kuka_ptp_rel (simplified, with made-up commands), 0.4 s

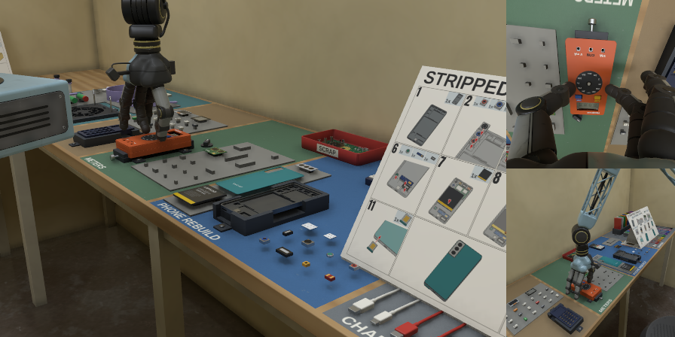R joints -9 39 9 115 -12 27 -43, 628 171 60, 0 1 -100, 34 94 1, 53, tips 0 -39 175, 30 95 176, 0 37 178, -30 95 177. Torso joints 510. Camera -325 -747 390, 79 53 -32, 55 -83 -2

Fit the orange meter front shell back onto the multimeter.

PTP_REL {A1 0.01, A2 -0.05, A3 0.04, A4 -0.07, A5 0.00, A6 0.13, A7 0.02}
GRIP(57.0)
SET_thumb({thumb_x 0.0, thumb_y -42.3, thumb_z 16.1})
SET_index({index_x 0.0, index_y 25.8, index_z -15.7})
SET_middle({middle_x 0.0, middle_y 59.4, middle_z 27.9})
SET_ring({ring_x 0.0, ring_y 25.4, ring_z -16.5})
